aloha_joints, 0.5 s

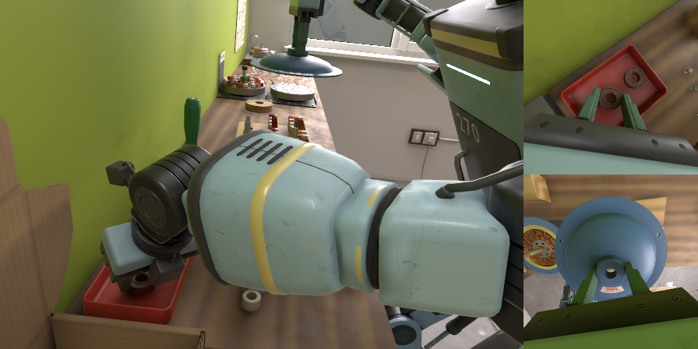R joints 151 60 -99 111 -68 102 43, 440 -305 273, 0 0 -100, 16 -99 -1, 49. L joints 110 51 -94 84 -84 50 -21, 636 269 27, 33 -39 -86, -76 -65 0, 38. Torso joints 376. Base. Camera 484 689 387, 1 -91 -42, -99 -5 9
[1.926, 0.887, -1.636, 1.464, -1.468, 0.865, -0.364, 0.35, 2.642, 1.043, -1.720, 1.934, -1.181, 1.782, 0.748, 0.44, 0.376, 0.000, 0.000, 0.000]

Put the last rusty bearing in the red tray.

[1.944, 0.888, -1.664, 1.463, -1.448, 0.850, -0.370, 0.01, 2.648, 1.042, -1.717, 1.931, -1.177, 1.788, 0.749, 0.35, 0.374, 0.000, 0.000, 0.000]
